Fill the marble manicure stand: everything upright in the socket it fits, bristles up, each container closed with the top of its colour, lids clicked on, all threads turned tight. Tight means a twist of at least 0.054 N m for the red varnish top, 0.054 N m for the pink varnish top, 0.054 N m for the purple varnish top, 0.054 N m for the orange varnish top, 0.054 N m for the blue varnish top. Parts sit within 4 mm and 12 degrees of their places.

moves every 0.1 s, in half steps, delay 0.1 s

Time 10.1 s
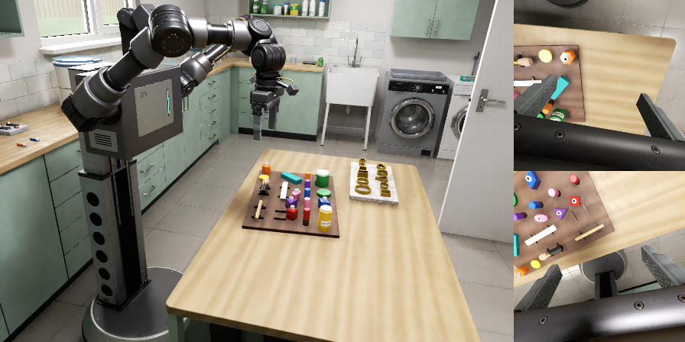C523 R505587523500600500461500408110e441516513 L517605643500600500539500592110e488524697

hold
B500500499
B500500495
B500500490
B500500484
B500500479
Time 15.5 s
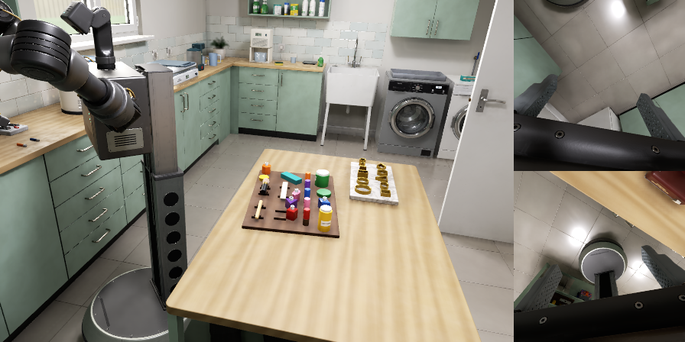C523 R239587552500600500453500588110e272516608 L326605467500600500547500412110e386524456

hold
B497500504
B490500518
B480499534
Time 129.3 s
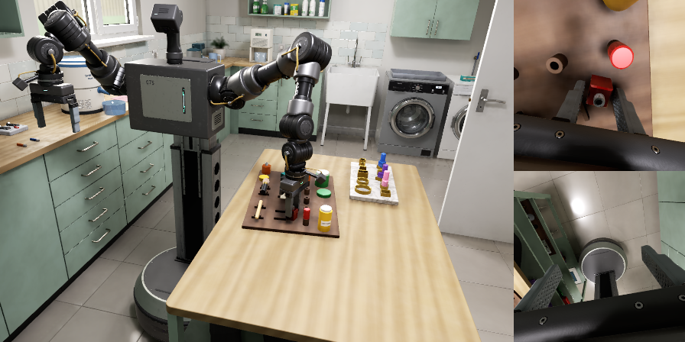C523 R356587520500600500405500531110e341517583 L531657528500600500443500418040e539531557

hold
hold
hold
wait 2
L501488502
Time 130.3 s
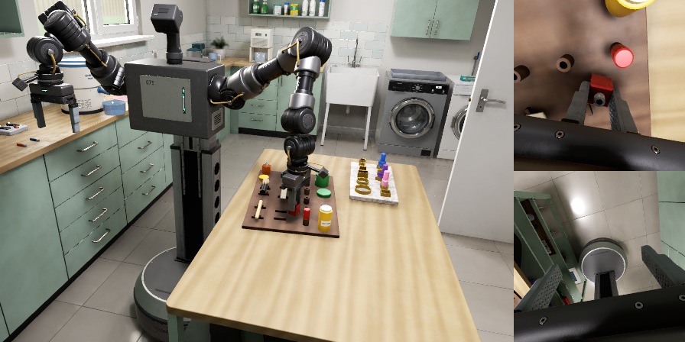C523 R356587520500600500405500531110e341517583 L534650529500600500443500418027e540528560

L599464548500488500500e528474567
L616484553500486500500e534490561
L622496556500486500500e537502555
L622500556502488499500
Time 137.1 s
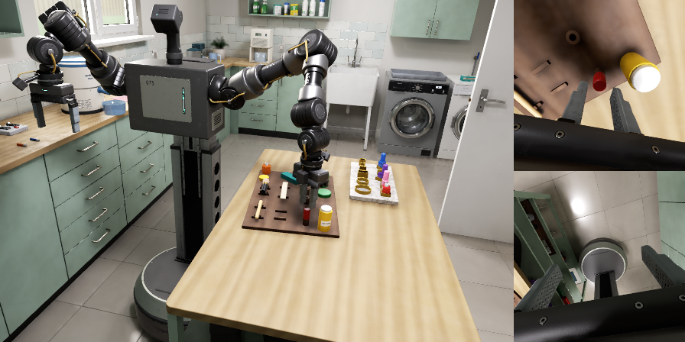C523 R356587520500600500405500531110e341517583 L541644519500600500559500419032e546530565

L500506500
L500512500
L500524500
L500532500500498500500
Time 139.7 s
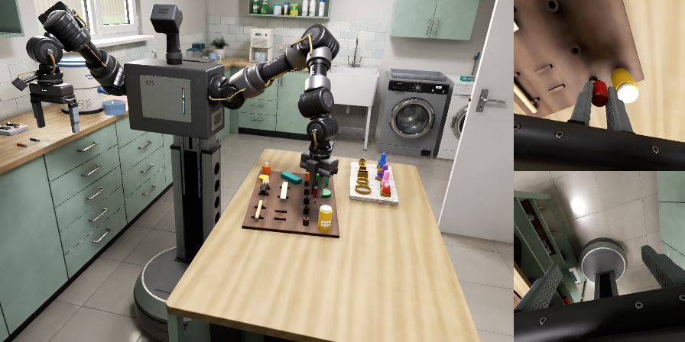C523 R356587520500600500405500531110e341517583 L550636524500600500574500433019e549527573

L608500568500436500500
L607500571502434499500
L607500571502434499500
L606500569502436499500
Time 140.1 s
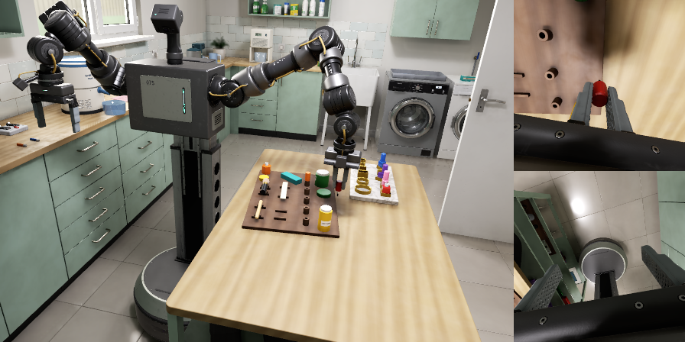C523 R356586520500600500405500531110e341517583 L572636538499600500596501471019e556528587

L605500568499436498500
L605500568499436498500
L606500569500434500500
L609500570502436499500
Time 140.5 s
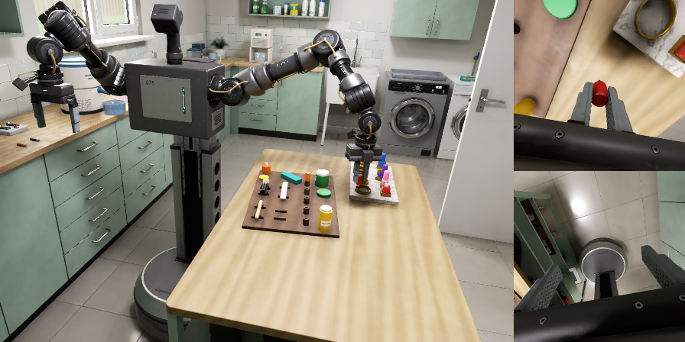C523 R356587520500600500405500531110e341517583 L593636551500600499599500515019e561532597

L609498570502436499500
L606498569502436499500
L599500564502438499500
L578500551501452497500
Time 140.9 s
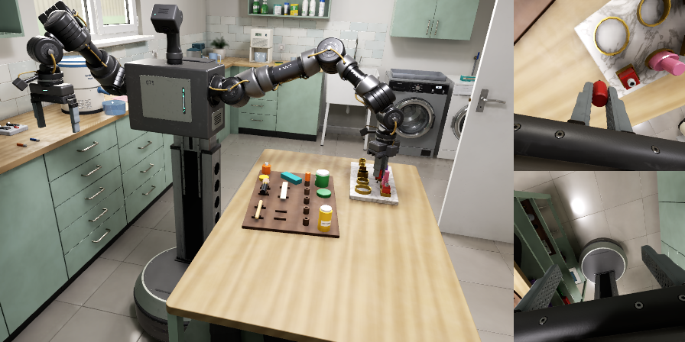C523 R356587520500600500405500531110e341517583 L614636565499600500583501556019e565538601

L556500536499468498500
L528498519499484498500
hold
hold
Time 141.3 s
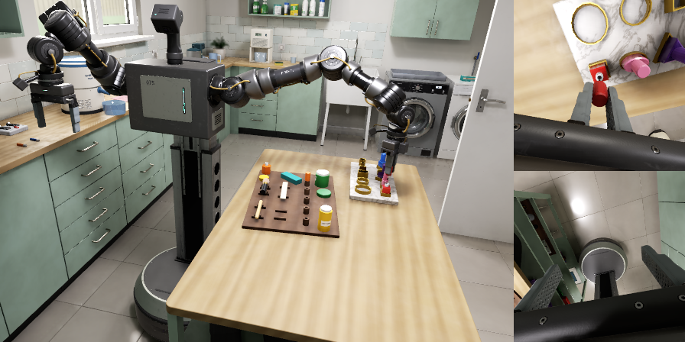C523 R356586520500600500405500531110e341517583 L624636571500600500570501571019e568544601

hold
hold
L500504500
L500508500
L500514500
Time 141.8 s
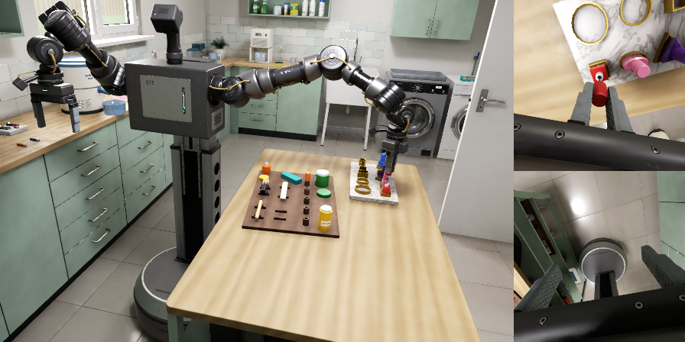C523 R356587520500600500405500531110e341517583 L623636571500600500570500571019e568544601

L499520498
L499526498
L500528500
L501530502
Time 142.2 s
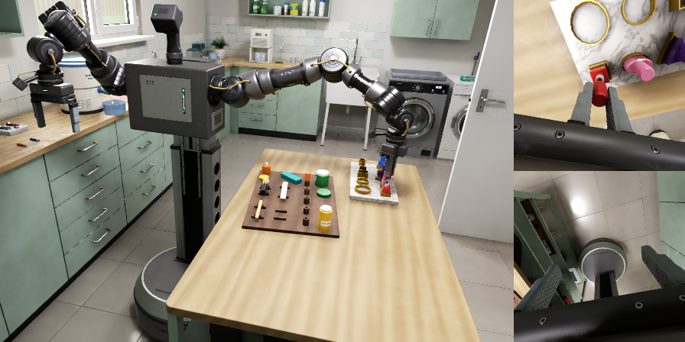C523 R356587520500600500405500531110e341517583 L623640571500600500570500571019e568547601

L500528500
L498522501
L498512501500508500500
L500504500500548500500e495490487
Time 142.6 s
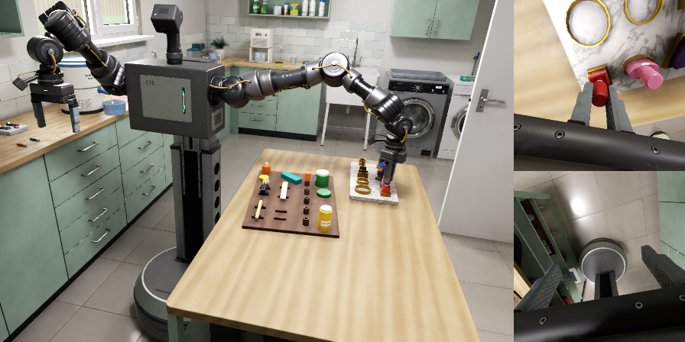C523 R356587520500600500405500531110e341517583 L624646571500600500570500571019e569550600

L500502500500594500500
L498500501500622500500
L497500499500626500500
L498500501500628500500
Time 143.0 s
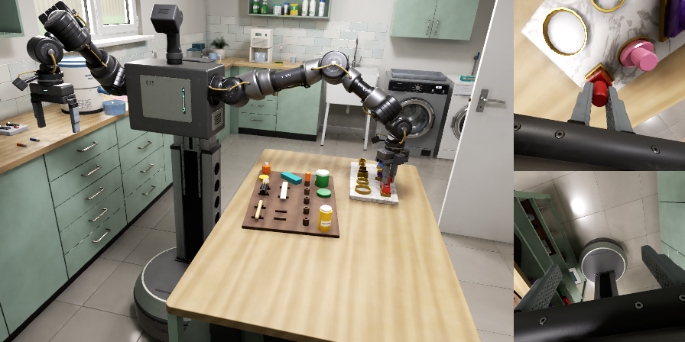C523 R356587520500600500405500531110e341517583 L624646571500600500596500527019e568547598

L498500501500628500500
L498500501500628500500
L498500501502628499500
L500500500500630500500
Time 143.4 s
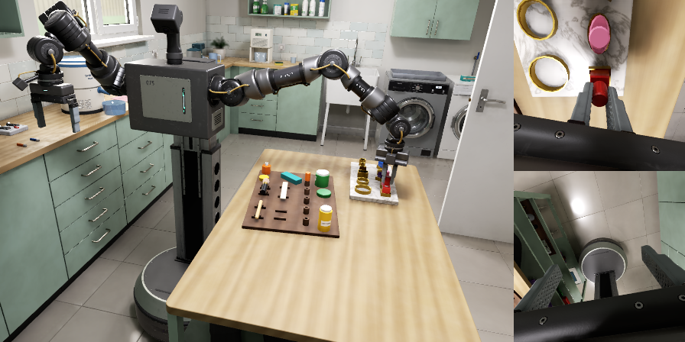C523 R356587520500600500405500531110e341517583 L623647571500600500583500444019e566545594

L500500500500628500500
L500500500500628500500
L500500500500626500500e491504466
L500500500500626500500
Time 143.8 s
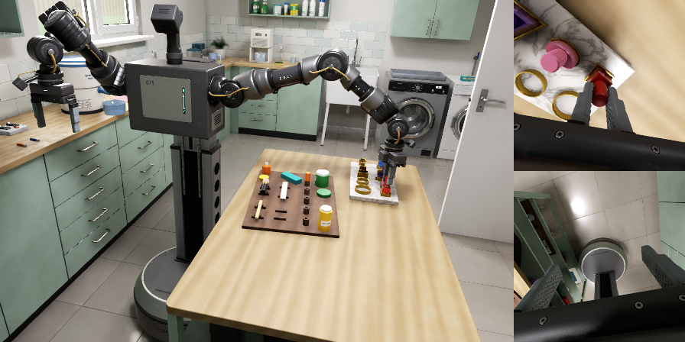C523 R356586520500600500405500531110e341517583 L623647571500600500509500400019e564544588

L500500500500628500500
L500500500498628501500
L500500500498626501500
L500500500498626501500
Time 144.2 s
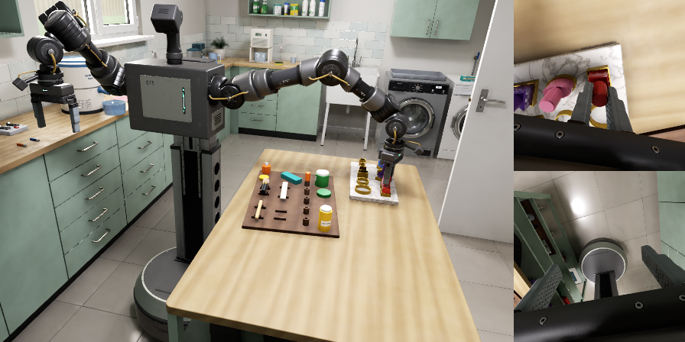C523 R356587520500600500405500531110e341517583 L623647571500600500429500429019e563546582

L500500500499628498500
L499500498500630500500
L499500498500624500500
L500500500500604500500
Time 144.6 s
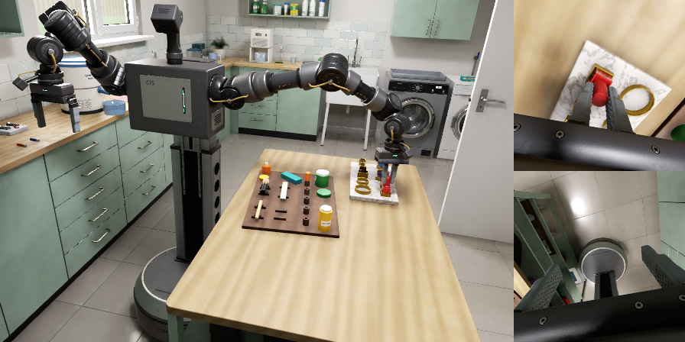C523 R356586520500600500405500531110e341517583 L623647571500600500400500509019e562549578

L500500500498576501500
L500500500498542501500
hold
L499500498500502500500
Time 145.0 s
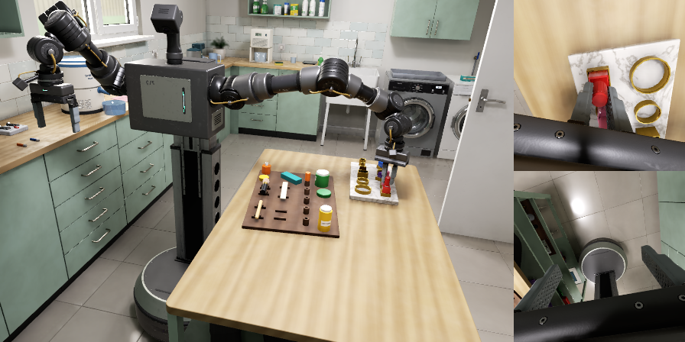C523 R356587520500600500405500531110e341517583 L624647571500600500420500560019e563553576

hold
hold
L500498500500536500507
L500498500500572500500
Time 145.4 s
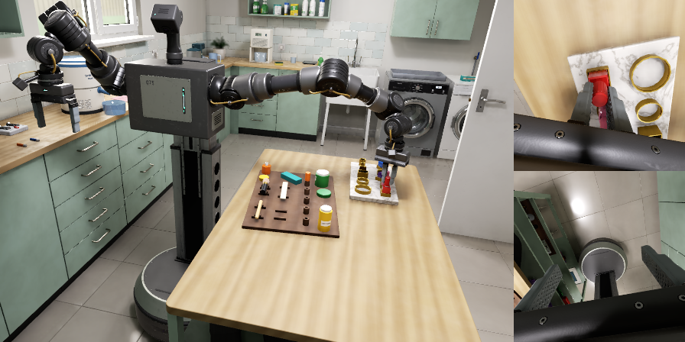C523 R356586520500600500405500531110e341517583 L624647571500600500421500561019e563553576

L499498498498594501500
L497500499498596501500
L497500499500596500500
L500500500500592500500
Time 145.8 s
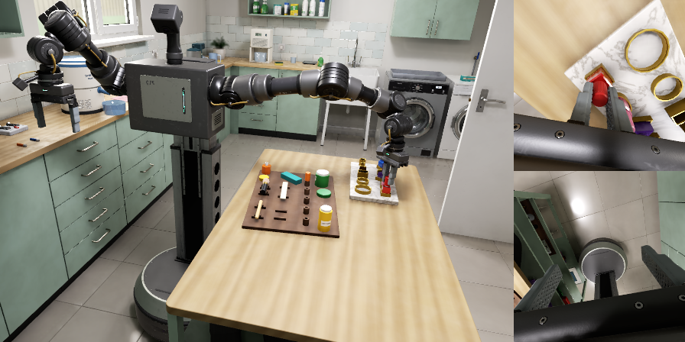C523 R356587520500600500405500531110e341517583 L624647571500600500465500594019e563556575

L500500500500578500500
L500500500500558500510
L498500501500532500509
hold
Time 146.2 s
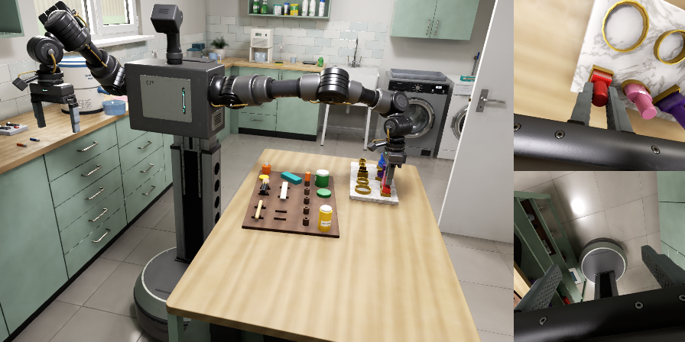C523 R356587520500600500405500531110e341517583 L624647571500600500518500598019e563560574

hold
L500498500500492500500
L500498500500454500500
L500498500500412500500
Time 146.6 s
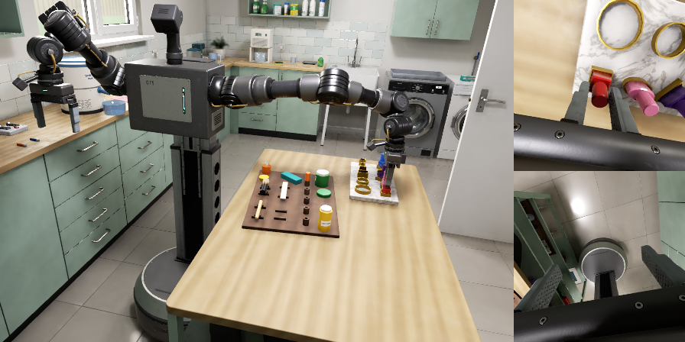C523 R356587520500600500405500531110e341517583 L623647571500600500522500597028e563560574

L498498501500386500500
L499498503500380500500
L500498500500380500500
L500498500500380500500
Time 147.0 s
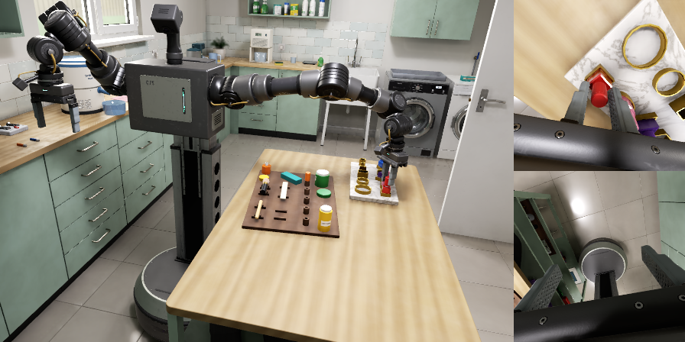C523 R356587520500600500405500531110e341517583 L623647571500600500456500590028e563555575

L500500500500380500500
L498500501500380500500
L498498501502380499500
L498498501502380499500
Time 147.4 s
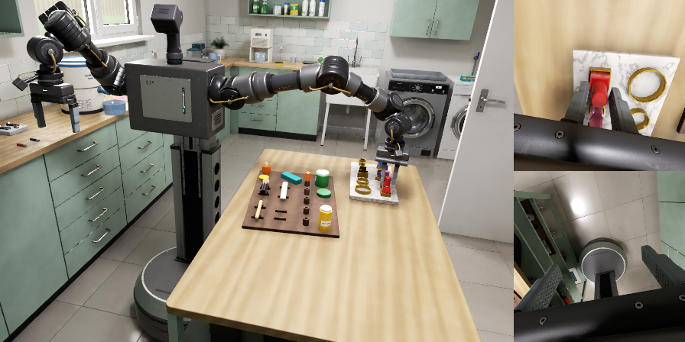C523 R356587520500600500405500531110e341517583 L623647571499600500405500530028e563550579

L500500500502380499500
L500500500499380498500
L500500500499380498500
L500498500500380500500e502490517
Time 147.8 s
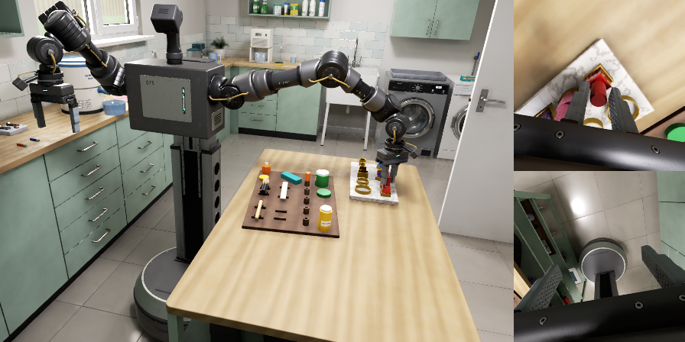C523 R356587520500600500405500531110e341517583 L623647571500600500413500451028e563546582

L500498500500380500500
L500498500500380500500
L500500500500382500500
L500500500500380500500
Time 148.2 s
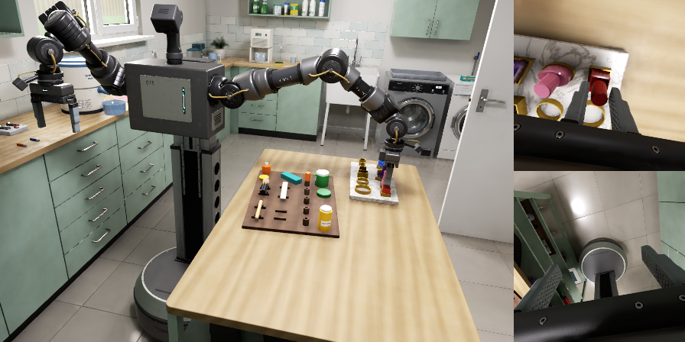C523 R356587520500600500405500531110e341517583 L623647571500600500477500403028e564544587

L500500500502380499500
L500498500502380499500
L500498500500380500500
L500500500500384500500
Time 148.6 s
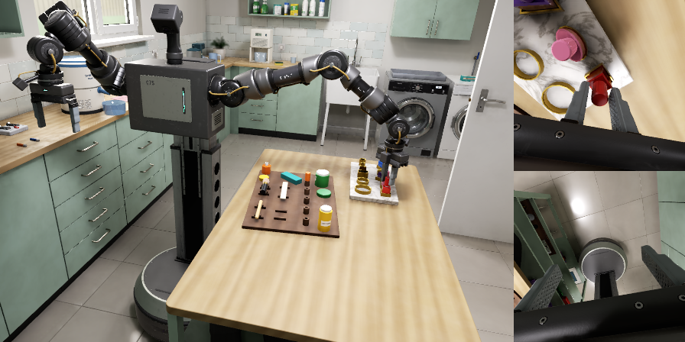C523 R356586520500600500405500531110e341517583 L623647571500600500555500417028e565544592

L498500501500404500500
L498500501500428500488
L500500500500460500500
L500500500
